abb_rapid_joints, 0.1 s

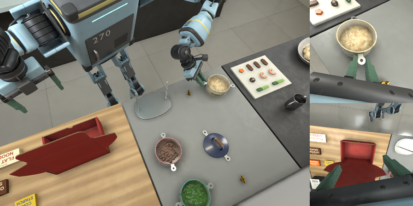R joints 145 79 -90 123 -62 115 -130, 310 -379 339, 0 0 -100, 0 100 0, 110. L joints 103 42 -112 119 31 -84 -69, 511 233 42, 63 27 -73, 36 -93 -3, 20. Torso joints 467. Base. Camera 753 -312 817, -36 32 -88, 67 74 -1
T_ROB_R: MoveAbsJ [145.5,78.9,-90.1,123.1,-62.4,115.1,-129.6], vmax, fine, tool0;
T_ROB_R: g_MoveTo 110.0;
T_ROB_L: MoveAbsJ [103.0,41.9,-112.2,118.5,31.5,-84.0,-69.3], vmax, fine, tool0;
T_ROB_L: g_MoveTo 19.5;
Set_torso [467.4];
Set_base [0.0,0.0,0.0];

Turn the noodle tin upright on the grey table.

T_ROB_L: g_MoveTo 30.5;
